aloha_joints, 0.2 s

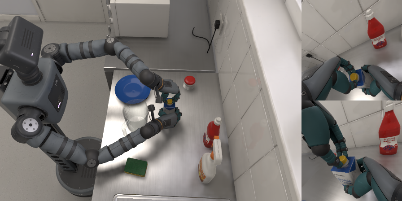R joints 51 14 -44 65 -114 40 -142, 603 57 53, -3 82 -57, 100 4 1, 49, tips 16 16 124, 22 79 125, 5 80 125, -12 80 122, -27 83 110. L joints 96 13 -88 66 58 -84 73, 603 55 142, 0 0 -100, -94 -33 0, 20, tips 15 -29 124, 24 -63 125, 7 -64 126, -10 -41 57, -21 -40 52. Torso joints 754. Camera 545 -541 1059, -3 54 -84, 100 5 -1
[1.673, 0.225, -1.532, 1.149, 1.019, -1.468, 1.269, 0.21, 0.015, -0.029, 0.124, 0.024, -0.063, 0.125, 0.007, -0.064, 0.126, -0.010, -0.041, 0.057, -0.021, -0.040, 0.052, 0.887, 0.238, -0.760, 1.141, -1.987, 0.701, -2.475, 0.51, 0.016, 0.016, 0.124, 0.022, 0.079, 0.125, 0.005, 0.080, 0.125, -0.012, 0.080, 0.122, -0.027, 0.083, 0.110, 0.754]

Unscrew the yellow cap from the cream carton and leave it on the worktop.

[1.685, 0.048, -1.554, 0.908, 0.997, -1.643, 1.521, 0.06, 0.016, -0.040, 0.121, 0.023, -0.056, 0.124, 0.006, -0.056, 0.123, -0.010, -0.041, 0.056, -0.021, -0.040, 0.052, 0.883, 0.237, -0.761, 1.135, -1.987, 0.701, -2.478, 0.35, 0.017, 0.055, 0.112, 0.021, 0.058, 0.120, 0.005, 0.067, 0.122, -0.012, 0.073, 0.121, -0.027, 0.083, 0.110, 0.754]
